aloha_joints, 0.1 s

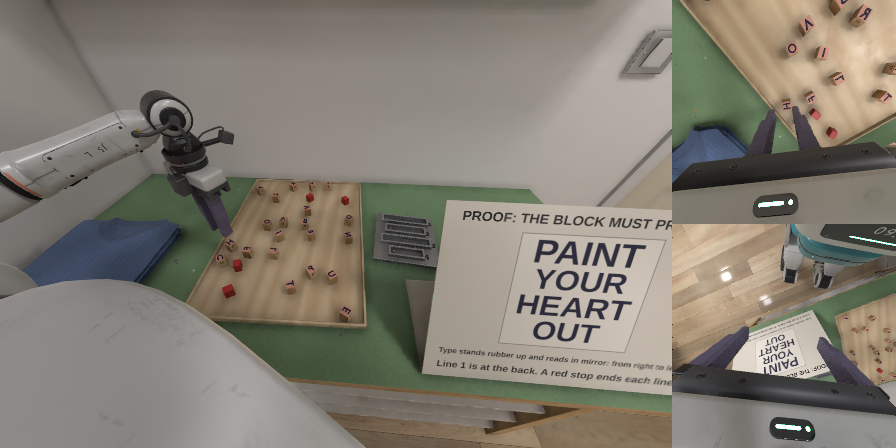R joints 155 31 -114 94 -36 102 -123, 343 -146 378, 0 0 -100, 0 100 0, 128. L joints 130 100 -119 112 -93 102 15, 318 501 83, 0 0 -100, 3 -100 0, 31. Torso joints 288. Base. Head 34 43. Camera 139 46 463, 61 41 -68, 56 -83 0
[2.262, 1.751, -2.077, 1.959, -1.616, 1.774, 0.267, 0.24, 2.708, 0.533, -1.988, 1.636, -0.622, 1.772, -2.152, 1.00, 0.288, 0.000, 0.000, 0.000, 0.591, 0.743]

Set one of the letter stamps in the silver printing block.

[2.228, 1.767, -2.103, 1.981, -1.634, 1.713, 0.285, 0.25, 2.708, 0.532, -1.988, 1.636, -0.622, 1.772, -2.152, 1.00, 0.288, 0.000, 0.000, 0.000, 0.588, 0.742]
